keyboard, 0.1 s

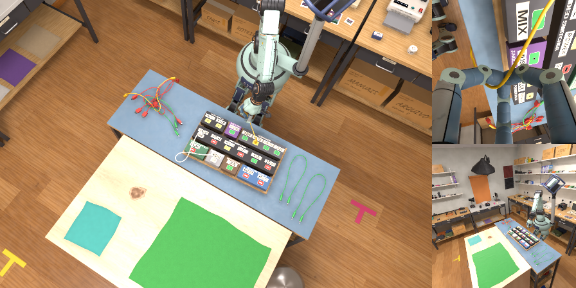R 181 1510 770, -22 97 -10, -87 -24 -42, 0, tips 0 -6 132, 5 2 133, -5 2 133. Base. Camera 1626, 2 92 38, 100 -2 0

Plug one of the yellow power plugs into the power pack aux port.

> a1 r1 w2 z29
